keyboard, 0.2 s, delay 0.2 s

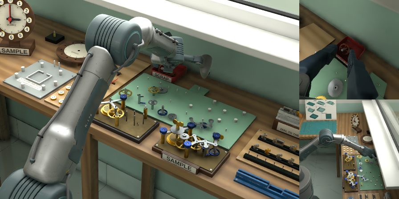R 113 883 1517, 4 64 77, 99 8 -12, 34. Base. Camera 934, 3 56 83, 100 -5 0

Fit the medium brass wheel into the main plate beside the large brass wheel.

> a19 s19 k3 j2
